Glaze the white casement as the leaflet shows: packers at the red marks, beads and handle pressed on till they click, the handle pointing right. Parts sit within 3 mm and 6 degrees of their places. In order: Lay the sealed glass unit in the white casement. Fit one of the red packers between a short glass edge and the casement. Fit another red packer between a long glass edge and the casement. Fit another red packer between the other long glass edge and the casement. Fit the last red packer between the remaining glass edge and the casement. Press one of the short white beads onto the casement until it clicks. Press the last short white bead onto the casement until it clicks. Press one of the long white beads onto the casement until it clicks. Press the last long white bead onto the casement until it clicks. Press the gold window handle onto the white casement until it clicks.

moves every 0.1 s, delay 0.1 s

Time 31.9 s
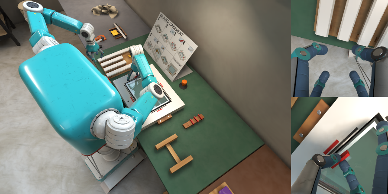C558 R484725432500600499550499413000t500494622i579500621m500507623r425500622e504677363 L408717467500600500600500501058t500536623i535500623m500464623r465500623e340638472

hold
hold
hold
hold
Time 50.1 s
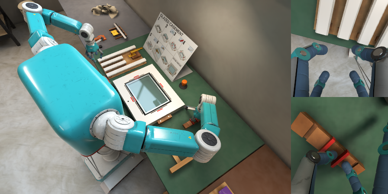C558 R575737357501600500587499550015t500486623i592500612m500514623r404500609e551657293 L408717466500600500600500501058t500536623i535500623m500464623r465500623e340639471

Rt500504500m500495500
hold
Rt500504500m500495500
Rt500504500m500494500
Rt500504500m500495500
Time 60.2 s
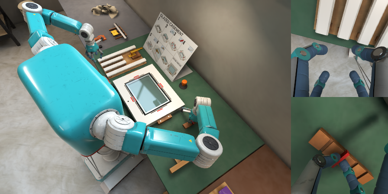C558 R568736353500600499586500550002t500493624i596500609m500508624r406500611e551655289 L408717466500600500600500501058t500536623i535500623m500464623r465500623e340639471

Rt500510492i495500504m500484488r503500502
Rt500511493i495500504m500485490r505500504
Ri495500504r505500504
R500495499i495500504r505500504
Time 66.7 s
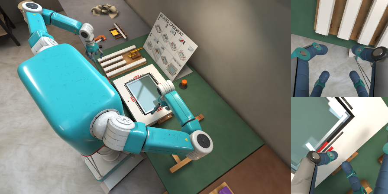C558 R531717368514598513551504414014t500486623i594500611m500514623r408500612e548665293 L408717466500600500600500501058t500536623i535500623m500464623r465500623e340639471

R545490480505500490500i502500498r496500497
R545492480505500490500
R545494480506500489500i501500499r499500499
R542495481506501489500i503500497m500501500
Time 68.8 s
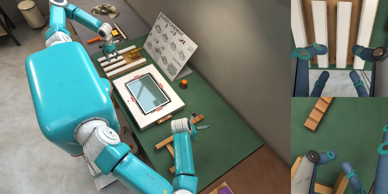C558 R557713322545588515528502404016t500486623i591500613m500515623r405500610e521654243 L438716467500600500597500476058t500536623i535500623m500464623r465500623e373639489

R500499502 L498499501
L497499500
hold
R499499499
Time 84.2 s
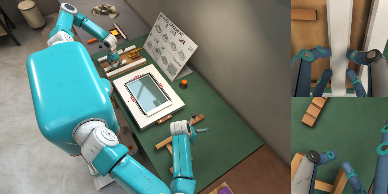C558 R557713321545588515527502404016t500486623i590500614m500515623r405500610e520655243 L440734467499600500598501479039t500524622i528500623m500472623r474500623e379649491

L528473482
L535477477500501500500
L538482476500501500500
L539487475500502500500
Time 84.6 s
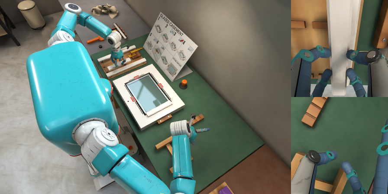C558 R557713321545588515527502404016t500486623i590500614m500515623r405500610e520655243 L452724459500600500597501478039t500524622i528500623m500472623r474500623e393654491

L539490474
L539495474
L537499476500501500500
L528506481
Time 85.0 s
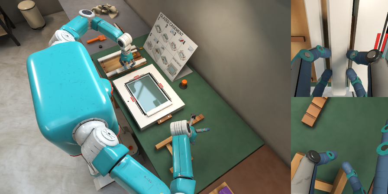C558 R557713321545588515527502404016t500486623i590500614m500515623r405500610e520655243 L469721448499600500597501476039t500524622i528500623m500472623r474500623e412662488

L518510487500502499500
L508507494
hold
hold
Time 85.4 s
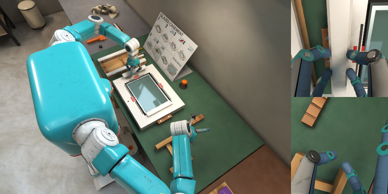C558 R557713321545588515527502404016t500486623i590500614m500515623r405500610e520655243 L476724444500600500597500474039t500524622i528500623m500472623r474500623e418665485

hold
L503499490500499499500
L506499481501498498500
L508501479502498497500
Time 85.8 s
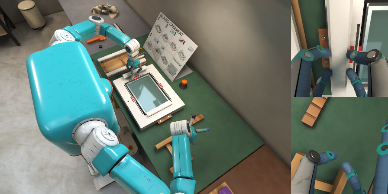C558 R557713321545588515527502404016t500486623i590500614m500515623r405500610e520655243 L478724440501600501597499475039t500524622i528500623m500472623r474500623e420666484

L508504483
L505506489501500498500
L502506495
L498504497
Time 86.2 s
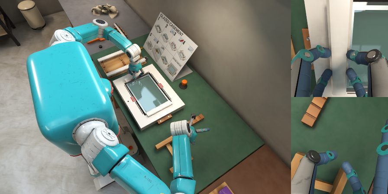C558 R557713321545588515527502404016t500486623i590500614m500515623r405500610e520655243 L481727435504600503597497476039t500524622i528500623m500472623r474500623e424669481

L496502497
L497503498498500502500
L499506499497500504500
L499511500498500504500
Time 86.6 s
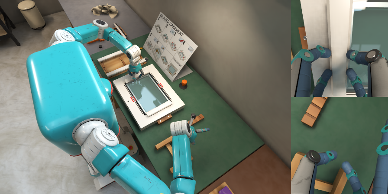C558 R557713321545588515527502404016t500486623i590500614m500515623r405500610e520654243 L480728435501600500597499476039t500524622i528500623m500472623r474500623e425670481

L499514500
L499514500
hold
L498508500
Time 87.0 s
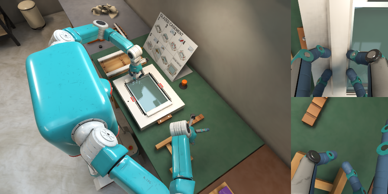C558 R556713321545588515527502404016t500486623i590500614m500515623r405500610e520655243 L481729435500600500597500476039t500524622i528500622m500472623r474500623e425670480

L498503500
L498500499
L498498499
hold
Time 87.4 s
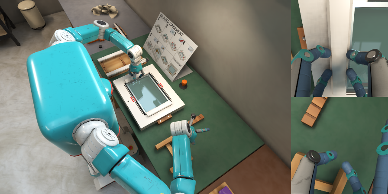C558 R557713321545588515527502404016t500486623i590500614m500515623r405500610e520655243 L481729435500600500597501476039t500524622i528500623m500472623r474500623e425670480

hold
L499498499
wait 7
L499499499500500500500t500472483i459500472m500541472r540500471
Lt500481490i469500483m500531483r530500482
Lt500498498i491500496m500510496r508500496
Lt500510501i506500500m500494500r492500500
Lt500512501i509500500m500492500r490500500
Lt500514502i510500501m500490501r488500501
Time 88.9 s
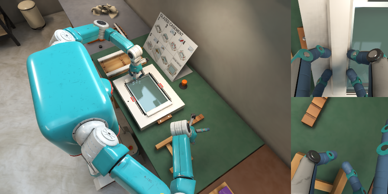C558 R557713321545588515527502404016t500486623i590500614m500515623r405500610e520655243 L480729435499600500597501476049t500531623i531500622m500469622r470500623e425670480

Lt500506501i507500501m500493501r493500501
Lt500501500i502500500m500498500r498500500
L499496501
L498486501501500498500i499500500m500501500
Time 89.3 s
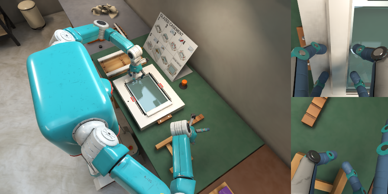C558 R557713321545588515527502404016t500486623i590500614m500515623r405500610e520655243 L480728435499600500597501476060t500537623i536500623m500463623r464500623e425670480

L496477503502500495500t500499500
L490475511504500490500
L484477521505500488500
L478484531505500489500
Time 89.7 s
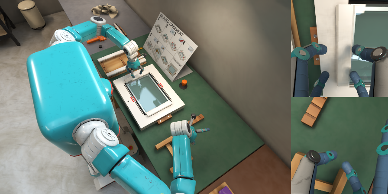C558 R557713321545588515527502404016t500486623i590500614m500515623r405500610e520655243 L477719440512599505596490476059t500536623i536500623m500464623r464500623e417664486

L474492537503501493500
L473501538501501499500
L474509537499500503500
L478519534497500508500
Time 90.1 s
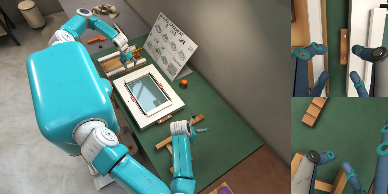C558 R557713321545588515527502404016t500486623i590500614m500515623r405500610e521655243 L466719456516598507596486475059t500536623i536500623m500464623r464500623e398656491

L482526529495500511500
L489526518495500511500
L495521508496500508500
L498512502
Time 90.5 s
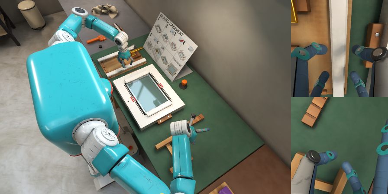C558 R557713321545588515527502404016t500486623i590500614m500515623r405500610e520655243 L460730464501600500597499475059t500536623i536500623m500464623r464500623e395658491

L499503500500500501500
hold
hold
L500505499500501500500
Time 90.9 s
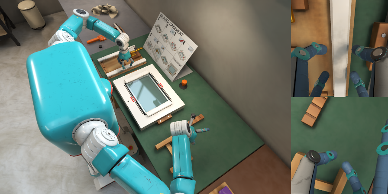C558 R557713321545588515527502404016t500486623i590500614m500515623r405500610e520655243 L460731464500600500597500475059t500536623i536500623m500464623r464500623e396659491

L499512499
L499513499
L499510499
L499505500
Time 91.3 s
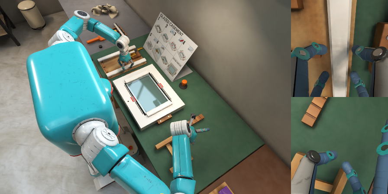C558 R557713321545588515527502404016t500486623i590500614m500515623r405500610e520655243 L460736464500600500597500474059t500536623i536500623m500464623r464500623e396662490

L499501500
hold
Lt500496500i496500500m500504500r504500500
Lt500495500i495500500m500505500r505500500
Lt500495500m500505500
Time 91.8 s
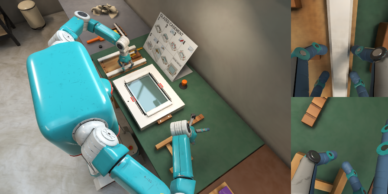C558 R557713321545588515527502404016t500486623i590500614m500515623r405500610e520655243 L460737464500600500597500474053t500533623i533500623m500466623r467500623e396662490

Lt500495500i495500500m500505500r505500500
Lt500495500i495500500m500505500r505500500
Lt500495500m500505500
Lt500499500i495500500m500502500r505500500
Lt500494498i491500497m500510497r509500497
L500498500
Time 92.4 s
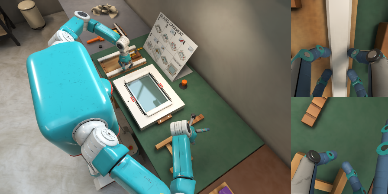C558 R557713321545588515527502404016t500486623i590500614m500515623r405500610e520655243 L460737464500600500597500474043t500528623i528500623m500471624r472500623e396662490

L500488499500499501500t500493498i491500497m500510497r509500497
L501477499500497501500t500493498i490500497m500510497r510500497
L504476497500491500500i489500496m500512496r512500496
L508480495500485500500t500492497i488500496m500513495r513500495
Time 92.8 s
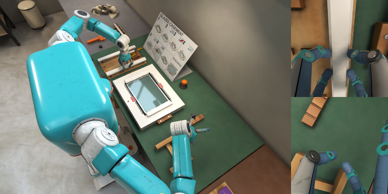C558 R557713321545588515527502404016t500486623i590500614m500515623r405500610e520655243 L461731464499600500597501478039t500526623i527500623m500473623r473500623e397659490

L513483491500483500500t500491497i486500495m500514495r514500495
L518485488500482500500t500490496i485500494m500516494r516500494
L523487485500482500500t500489495i484500493m500517493r517500493
L527488483500482500500t500488495i482500493m500518493r518500493
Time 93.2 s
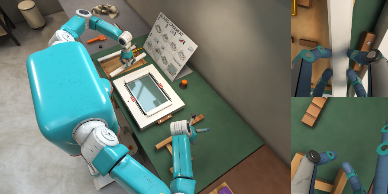C558 R557713321545588515527502404016t500486623i590500614m500515623r405500610e520655243 L467724460500600500600500504039t500526623i527500623m500473623r473500623e404661489

L530489481500482500500t500487495i481500492m500520492r520500492
L533490479500482500500t500486494i480500491m500521491r521500491
L536491477500483500500t500485494i479500491m500522490r522500490e540506486
L538493476500483500500t500484493i477500489m500523489r523500489e541505483
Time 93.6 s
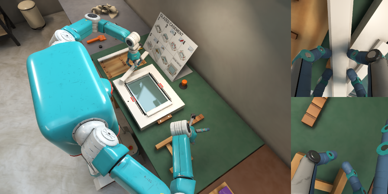C558 R557713321545588515527502404016t500486623i590500614m500515623r405500610e520655243 L481720451499600500595501530039t500525623i527500623m500473623r473500623e420664485

L539494475500482499500i476500489m500525489r525500489
L540495475500482499500t500483492i475500488m500526488r526500488
L539496475500483500500t500482492i474500487m500527487r527500487
L539497475500483500500t500481491i473500486m500528486r528500486
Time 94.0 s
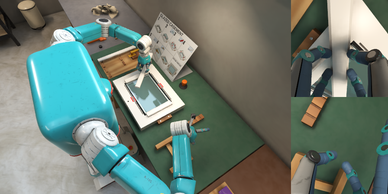C558 R557713321545588515527502404016t500486623i590500614m500515623r405500610e520654243 L499719441500600500584500554039t500525623i527500623m500473623r473500623e438666475

L538499476500482500500t500480491i472500486m500529485r529500485
L536500477500482499500t500479490i471500485m500530484r530500484
L533501479500482499500t500478489i470500483m500531483r531500483
L530502481500483500500i469500483m500532482r532500482
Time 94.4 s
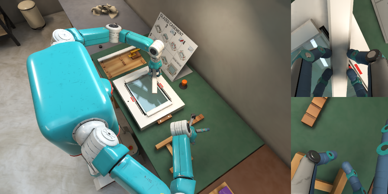C558 R557713321545588515527502404016t500486623i590500614m500515623r405500610e520655243 L515719431500600500567500575039t500525623i527500623m500473623r473500623e452666461

L527503483500483500500t500477488i468500482m500533481r533500481
L524504485500482499500t500476488i467500481m500534480r534500480
L518505488500482499500t500475487i466500480m500535479r535500479
L513506491500483499500t500475486i465500478m500536478r536500478
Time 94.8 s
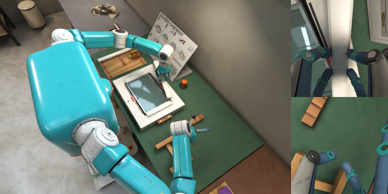C558 R557713321545588515527502404016t500486623i590500614m500515623r405500610e520655243 L527721424500600500544500590039t500525623i527500623m500473623r473500623e460666450

L508505494500486499500t500474485i464500477m500537476r537500476
L504503497500490500500t500473485i463500477m500538476r538500476
L501501499500494500500t500472484i462500475m500539474r539500474
Li461500474m500540473
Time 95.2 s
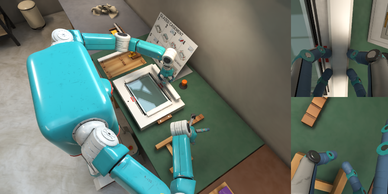C558 R557713321545588515527502404016t500486623i590500614m500515623r405500610e520655243 L530724422500600500527500596039t500525623i527500623m500473623r473500623e462666446

L499499499t500471483i460500473m500540472r540500472
Lt500470482i460500472m500541471r541500471
L498498499t500470481i459500471m500542470r542500470
L492498494501499500500t500469481i458500470m500543469r543500469
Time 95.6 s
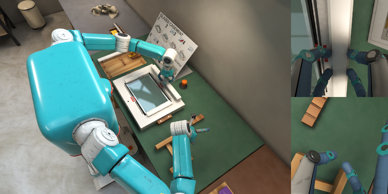C558 R557713321545588515527502404016t500486623i590500614m500515623r405500610e520654243 L530724422500600500526500597039t500525623i527500623m500473623r473500623e462666446

L485498489503499500500
L483499489503499501500
L484500492
L489503495501500501500
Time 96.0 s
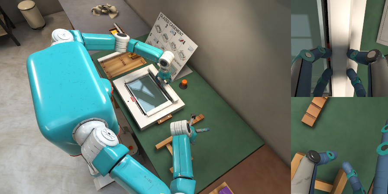C558 R557713321545588515527502404016t500486623i590500614m500515623r405500610e520654243 L524724418499600503524497597039t500525623i527500623m500473623r473500623e460669449

L494505497
L497505497
L499504498
L501502496
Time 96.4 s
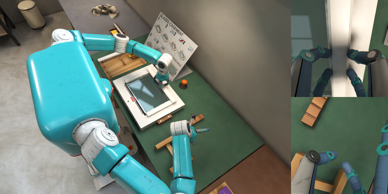C558 R557713321545588515527502404016t500486623i590500614m500515623r405500610e520654243 L522727417499600504525497597039t500525623i527500623m500473623r473500623e459670448

L502501495
L501503497499500499500
L500505498497500498500
L500509498
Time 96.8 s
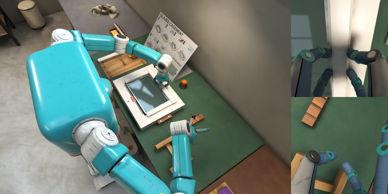C558 R557713321545588515527502404016t500486623i590500614m500515623r405500610e520654243 L523728416500600502524498597039t500525623i527500623m500473623r473500623e459671448

L499513498
L499514498
L500512498
L500508498
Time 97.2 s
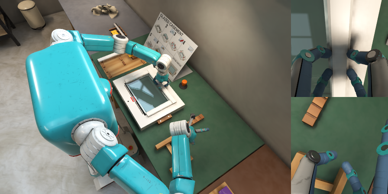C558 R556713321545588515527502404016t500486623i590500614m500515623r405500610e520655243 L522729417500600502524498597039t500525623i527500623m500473623r473500623e459671448

L500502498
L500499498
L500497498
hold
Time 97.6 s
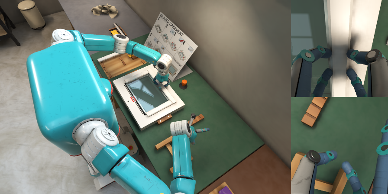C558 R557713321545588515527502404016t500486623i590500614m500515623r405500610e520655243 L522728417500600502524499597039t500525623i527500623m500473623r473500623e459671449

hold
L499498499500500500500
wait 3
Lt500471482i460500472m500541471r541500471
Lt500482491i473500485m500528485r528500485
Lt500500498i496500497m500505497r505500497
Lt500510501i509500500m500492500r492500500
Lt500512501i510500500m500490500r490500500
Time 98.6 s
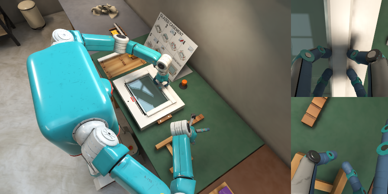C558 R557713321545588515527502404016t500486623i590500614m500515623r405500610e520654243 L522729417499600502524499597040t500526622i527500622m500473623r472500623e459671449

Lt500512501i511500501m500489500r489500500
Lt500504500i505500500m500494500r495500500
Li501500500m500499500r499500500
L499496500500501499500t500498500
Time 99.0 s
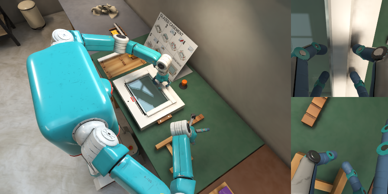C558 R557713321545588515527502404016t500486623i590500614m500515623r405500610e520654243 L522728416500600501524499597061t500537623i536500623m500463623r463500623e459671449

L498487500501503497500
L497480501502505495500
L495480504504509492500
L491483508506512491500
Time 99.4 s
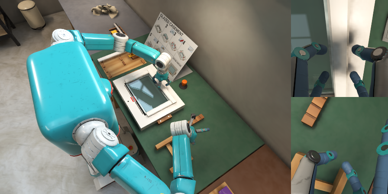C558 R557713321545588515527502404016t500486623i590500614m500515623r405500610e520654243 L522723417505600503530495595058t500536623i536500623m500464623r464500623e457669453

L486486512507513491500
L482487515507514491500
L479488519507514491500
L475490523508514492500
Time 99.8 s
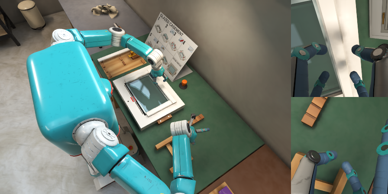C558 R557713321545588515527502404016t500486623i590500614m500515623r405500610e520654243 L516717422521597511547480586058t500536623i536500623m500464623r464500623e449667465

L471491528509514493500
L467492531509514494500
L464494534508514495500
L463496536508514496500
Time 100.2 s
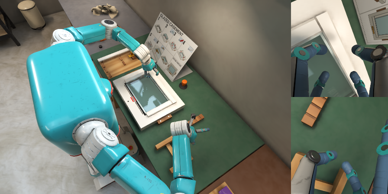C558 R557713321545588515527502404016t500486623i590500614m500515623r405500610e520654243 L504714435534593517561465571058t500536623i536500623m500464623r464500623e432663479

L463496537508513498500
L463497537507512499500
L463499537507512500500
L463500537506512502500e449475515
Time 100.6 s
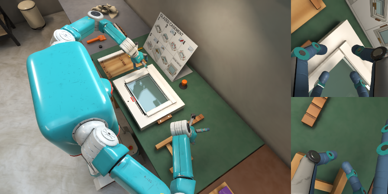C558 R557713321545588515527502404016t500486623i590500614m500515623r405500610e520654243 L488713451540589520572456554058t500536623i536500623m500464623r464500623e410656490

L463501537505512503500e450472510
L463503537505512504500e451470506
L463504537505512505500
L464504537504512506500
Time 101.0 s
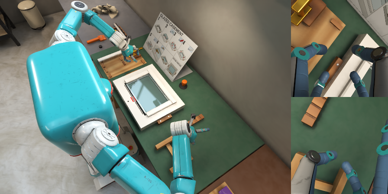C558 R557713321545588515527502404016t500486623i590500614m500515623r405500610e520654243 L472714467539590520582456536058t500536623i536500623m500464623r464500623e389643492

L464506536503513507500
L465507536502514509500
L466509535501514510500
L469510533501514510500
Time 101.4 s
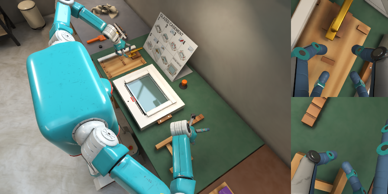C558 R557713321545588515527502404016t500486623i590500614m500515623r405500610e520654243 L456717483532593516592465517058t500536623i536500623m500464623r464500623e376633490

L472511529500514511500
L476512525499514512500
L481512521498514512500
L485513517497514512500
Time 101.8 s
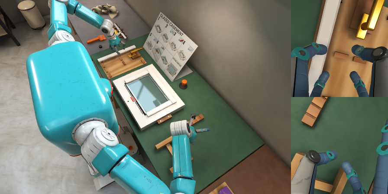C558 R557713321545588515527502404016t500486623i590500614m500515623r405500610e520654243 L444723495519598509598481498058t500536623i536500623m500464623r464500623e374632489

L488514513497514512500
L492513509497513510500
L495511505497511508500
L497507502498507506500
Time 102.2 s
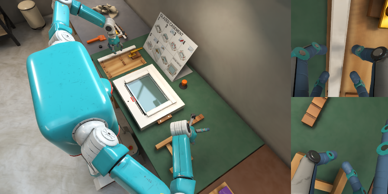C558 R557713321545588515527502404016t500486623i590500614m500515623r405500610e520654243 L439729500504600502598496479058t500536623i536500623m500464623r464500623e378636491

L498503501499503503500
hold
hold
L499506499
